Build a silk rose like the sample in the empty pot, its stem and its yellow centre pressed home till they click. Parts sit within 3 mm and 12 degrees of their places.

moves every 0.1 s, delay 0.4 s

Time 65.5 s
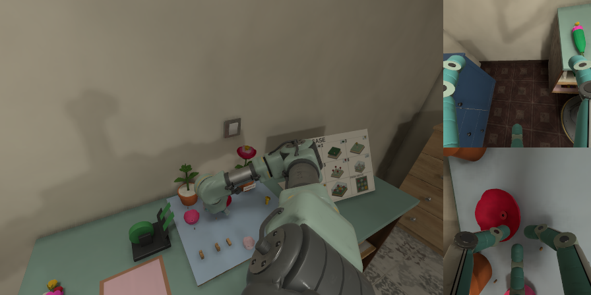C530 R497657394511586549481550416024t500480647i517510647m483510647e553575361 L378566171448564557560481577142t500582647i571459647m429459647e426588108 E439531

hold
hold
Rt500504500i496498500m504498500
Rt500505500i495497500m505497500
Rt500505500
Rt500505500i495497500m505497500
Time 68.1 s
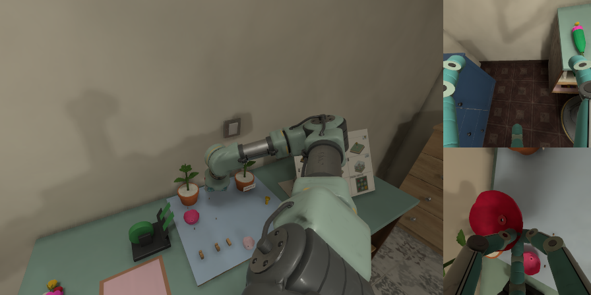C530 R491625397489587548517549415001t500491647i506504647m493505647e564554358 L378566171448564557560481577142t500582647i571459647m429459647e426588108 E439531

R446460513498470504500i495495497
R454477511499477506500
R466492508499484505500
R481501505500491504500
R490503502
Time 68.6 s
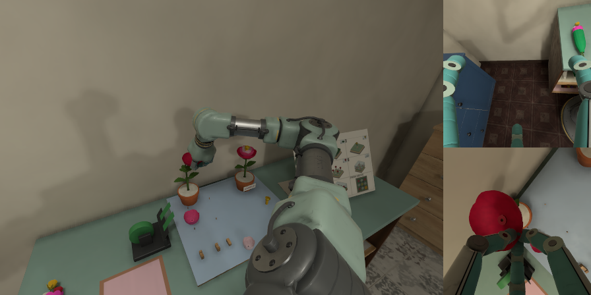C530 R473603402473588540556548432001t500491647i506504647m493505647e556561362 L378566171448564557560481577142t500582647i571459647m429459647e426588108 E439531

hold
hold
hold
hold
hold
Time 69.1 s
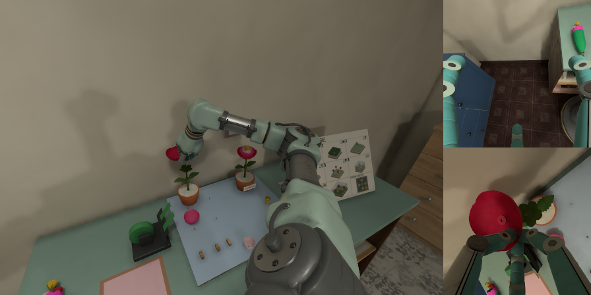C530 R463602404464587534563550440001t500491647i506504647m493505647e551566364 L378566171448564557560481577142t500582647i571459647m429459647e427588107 E439531

R511503500498500498500
R520507501497500496500
R524511502496500495500i496495498m506494497
R521513501497500496500
R514512500
R508510500
R503509499
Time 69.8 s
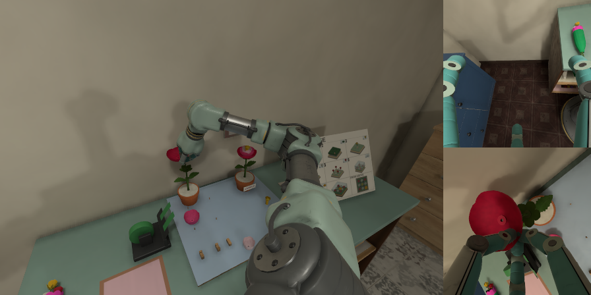C530 R466604404466588533564547440001t500491647i506504647m493505647e553564363 L378566171448564557560481577142t500582647i571459647m429459647e427588108 E439531

R501509499
R501510499
R501512499
R501510499
hold
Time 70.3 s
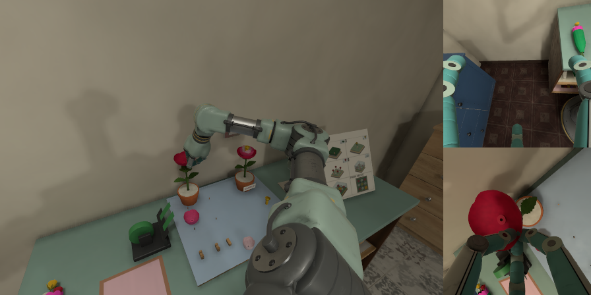C530 R471608405468590531565544439001t500490647i506504647m493504648e555563362 L378566171448564557560481577142t500582647i571459647m429459647e426588108 E439531

R501501499500499500500
hold
hold
hold
R501501500t500505497i498496497m504496497
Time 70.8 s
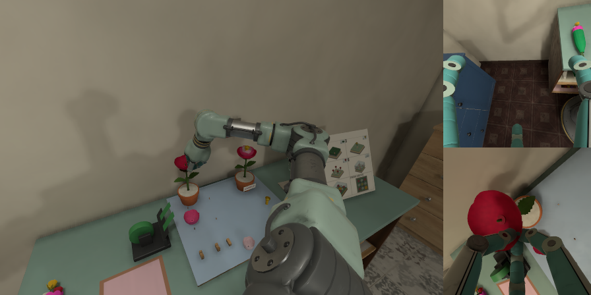C530 R470612405468590531565544439001t500490647i506504647m493504648e555563362 L378566171448564557560481577142t500582647i571459647m429459647e426588108 E439531

R501503500t500502499i499499499m501499499
R501504500t500499500i501500500m499500500
R501503499t500498500i502501500m498501500
Rt500497500i503502500m497502500
R501498498t500496500i504502500m496502500
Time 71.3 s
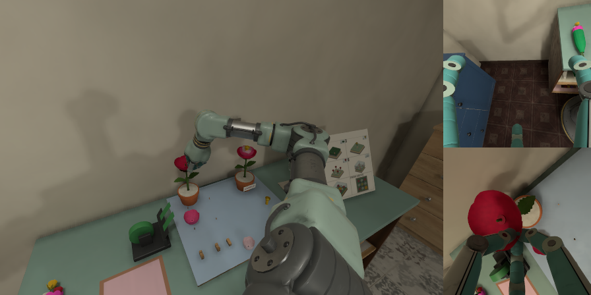C530 R471613405468590531566544439001t500490647i507504647m493504647e555563362 L378566171448564557560481577142t500582647i571459647m429459647e426588108 E439531

R503493496t500490500i511506500m490506500
R506486494500501500500t500483499i516509499m484509499
R511476489500503499500t500477499i521512499m479512499
R517472484500507498500t500477499i522513500m478513499
R523489474501517498500t500485500m485509500
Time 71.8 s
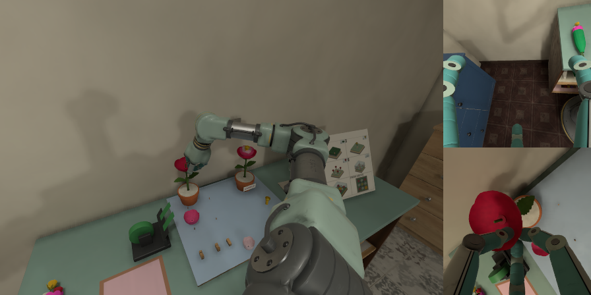C530 R471614404468590531566544439013t500484648i511507647m488507647e556563362 L378566171448564557560481577142t500582647i571459647m429459647e426588107 E439531

R526513467503527498500t500493500i509505500
R522539464504535502500
R513552468503539508500
R502557473497540513500
R494557478489539515500
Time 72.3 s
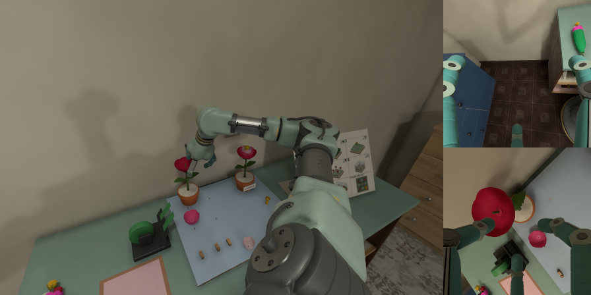C530 R477609398475590536557543431070t500456647i537521647m463521647e560557360 L378566171448564557560481577142t500582647i571459647m429459647e426588108 E439531

R488553483480536511500
R485548488473532505500e470538508
R482543491468528498500
R479538493467524494500
R479532493472519492500
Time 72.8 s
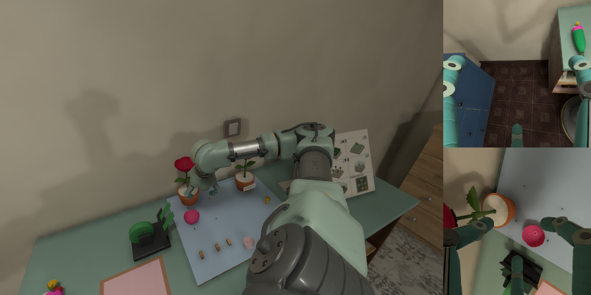C530 R478630388484590540510542410071t500456647i538522647m462522647e557564361 L378566171448564557560481577142t500582647i571459647m429459647e426588108 E439531

R481525494479513492500
R487516495487508494500
hold
hold
hold
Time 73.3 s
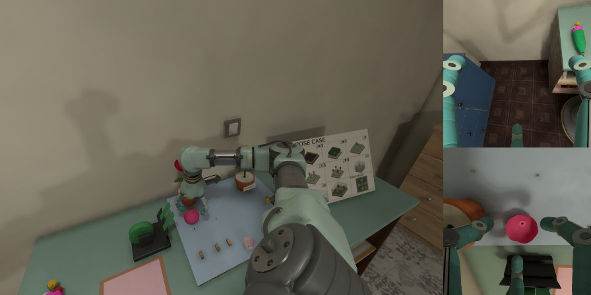C530 R472645384497600505480505402071t500456647i538522647m462522647e541579364 L378566171448564557560481577142t500582647i571459647m429459647e427588107 E439531

hold
hold
hold
hold
R501509499
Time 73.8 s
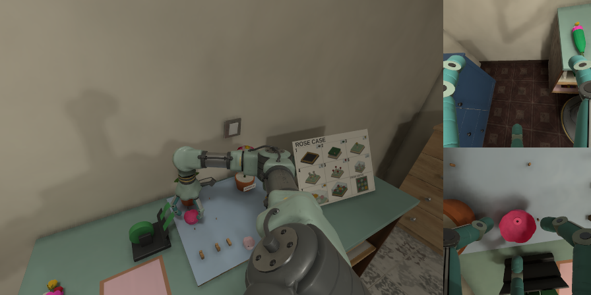C530 R470648383500600500477500403071t500456647i538522647m462522647e537582364 L378566171448564557560481577142t500582647i571459647m429459647e427589108 E439531

R501519498
R501525498
R501524499
R501516499
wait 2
R501500500
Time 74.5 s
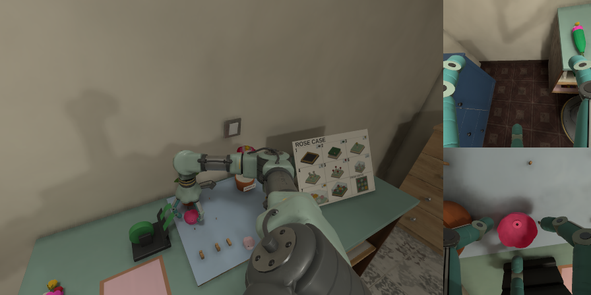C530 R470653383500600500477500403071t500456647i538522647m462522647e536585363 L378566171448564557560481577142t500582647i571459647m429459647e427588108 E439531

hold
hold
Rt500505500i496498500m504498500
Rm504497500
Rt500505500i496498500m504497500
Rt500506500i496497500m504497500
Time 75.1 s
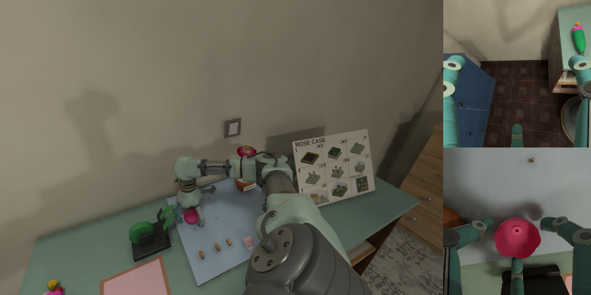C530 R470657383500600500477500403071t500456647i538522647m462522647e536586363 L378566171448564557560481577142t500582647i571459647m429459647e427588108 E439531

Ri496497500m505498500
Rt500501500i499499500m501500500
Rt500505499i494497499m506497499
Rt500506498i493496498m507496498
R501498499
R501492499t500505499
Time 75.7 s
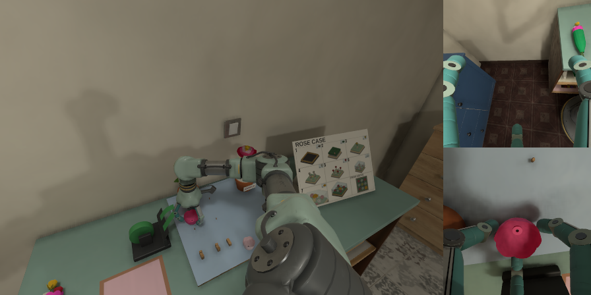C530 R470657383500600500477500403057t500464647i533518647m468518647e536586363 L378566171448564557560481577142t500582647i571459647m429459647e427588108 E439531

R501484499501500501500
R501470499506500503500
R502456499512500506500
R502442500522500511500
R502431500530500515500
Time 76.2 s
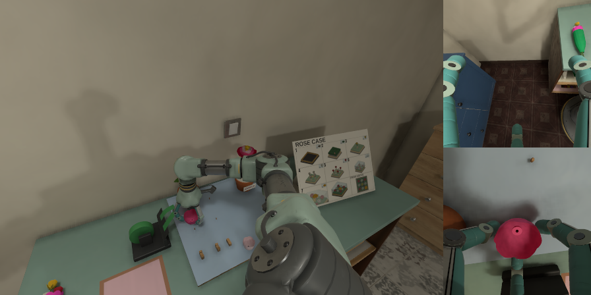C530 R470655383500600500477500403054t500466646i531518646m470518646e537585363 L378566171448564557560481577142t500582647i571459647m429459647e427588108 E439531

R500424501532501517500
R499421503528502516500
R495421510517507512500
R493425518504511508500
R489434526491514502500
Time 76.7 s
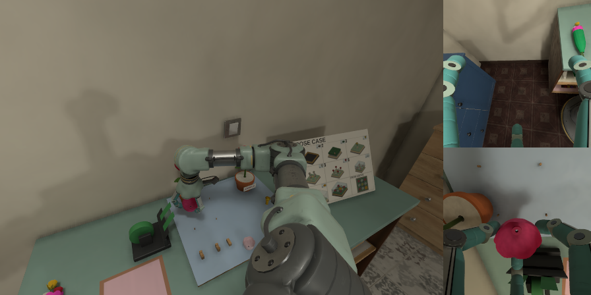C530 R470634384487595528475524406054t500466647i531518646m470517646e548573364 L378566171448564557560481577142t500582647i571459647m429459647e427588108 E439531

R487446532482515498500
R485460537477514495500
R484472539475513493500
R483485539476511492500
R483494538478510492500
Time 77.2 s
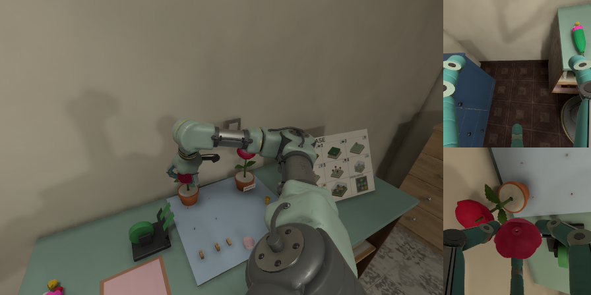C530 R466606392483592536459527413054t500466647i531518646m470517646e545568365 L378566171448564557560481577142t500582647i571459647m429459647e426588108 E439531

R485501535482508493500
R488505529487507494500
R493506521492505496500
R497505513496503497500
hold
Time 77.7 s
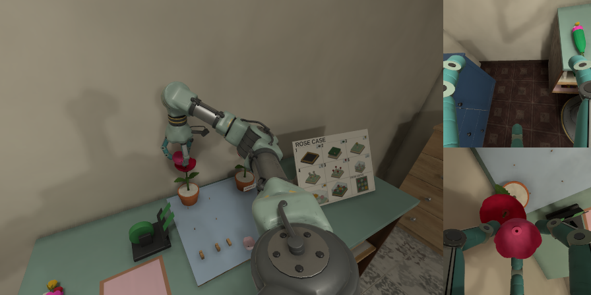C530 R460600406496600507447504415054t500466647i531518646m470517646e519566368 L378566171448564557560481577142t500582647i571459647m429459647e427588107 E439531

hold
hold
R501499500
hold
hold
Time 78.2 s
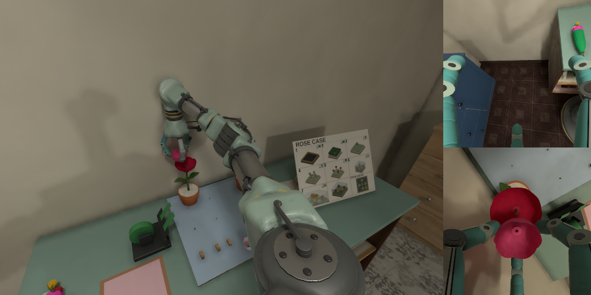C530 R458602412500600499444499417054t500466647i531518646m470517646e508564367 L379566171448564557560481577142t500582647i571459647m429459647e427589107 E439531

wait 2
R510501499498500502500
R517504499495500503500
R520507500494500503500
R516509500
R510509499
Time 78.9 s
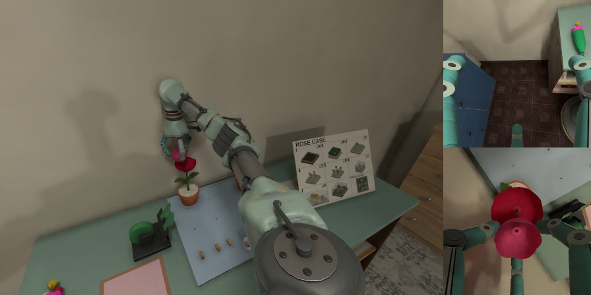C530 R458603412500600499444500417054t500466647i531518646m470517646e508564367 L379566171448564557560481577142t500582647i571459647m429459647e427589107 E439531

R504509499499500501500
R501508498
R501507499
R501505499
hold
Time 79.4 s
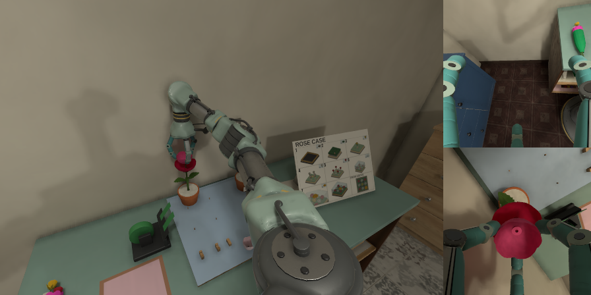C530 R463606412497600494444493417054t500466647i531518646m470517646e513566367 L379566171448564557560481577142t500582647i571459647m429459647e427588107 E439531

hold
hold
hold
R501500499t500502499i497498499m503498499
R501501499t500499500i499500500m501500500
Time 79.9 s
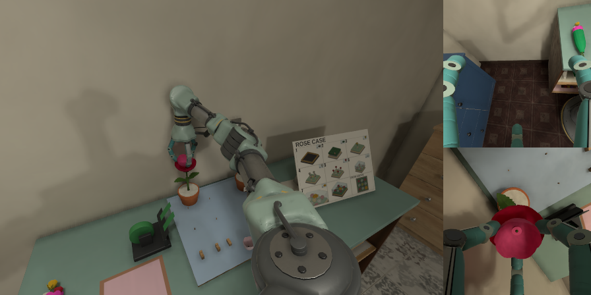C530 R463609412497600494444493417054t500466647i531518646m470517646e513568367 L379566171448564557560481577142t500582647i571459647m429459647e427589107 E439531

R501502499t500498500i501501500m499501500
Rt500497500i502501500m497502500
Rt500496500i504502500m496502500
R501497499t500492500i507504500m493504500
R501491498i505503500
R503484498t500492500i505503500m494504500
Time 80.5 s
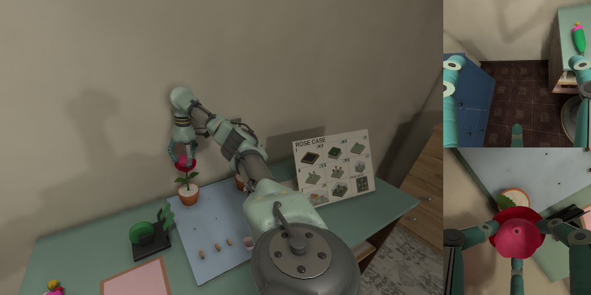C530 R463610412497600494444493417057t500464647i533519646m468518646e513568367 L379566171448564557560481577142t500582647i571459647m429459647e427589107 E439531

R512476495504501501500t500497500i502501500m497502500
R523474490508502502500t500499500m499500500
R534483483514503503500t500501500
R540496478517504504500
R544507474521505505500
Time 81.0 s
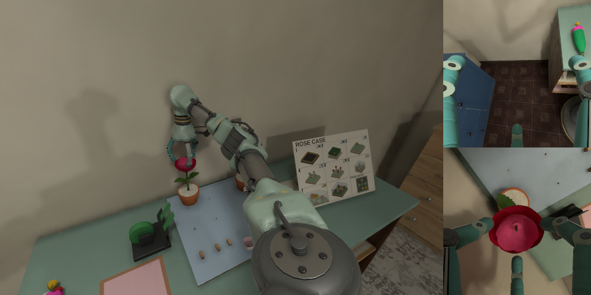C530 R464606412497600494444493417073t500455646i539522646m461522646e515566368 L379566171448564557560481577142t500582647i571459647m429459647e427588107 E439531

R546515470524505505500
R547521465526505506500
R549526460526505505500
R550530454523505505500
R551534449517505503500
